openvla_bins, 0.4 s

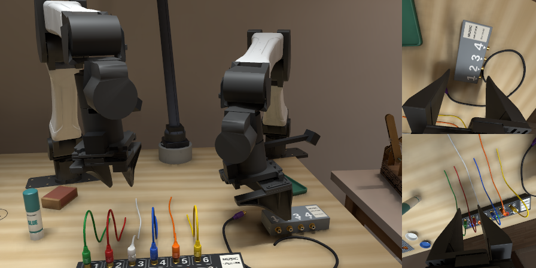R -139 80 617, 6 95 31, 100 -5 -7, 34. L 150 136 687, 17 93 31, 19 28 -94, 75. Camera 385, 0 -96 -30

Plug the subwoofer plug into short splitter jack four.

128 128 128 128 128 128 117 126 143 133 130 128 129 255
